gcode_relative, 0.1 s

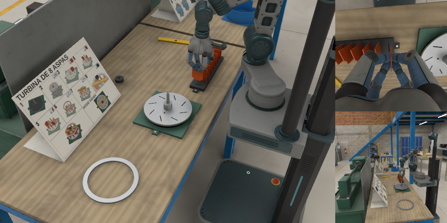R 365 -52 120, 1 0 -100, 75 66 1, 4, tips 0 -11 157, 12 0 157, 0 12 157, -11 0 157. Base. Camera -61 1186 1070, 31 -66 -68, -91 -42 -1

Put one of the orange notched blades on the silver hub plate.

G91 G1 X7.3 Y21.5 Z8.0 A0.2 B0.6 C-9.2 S0.0
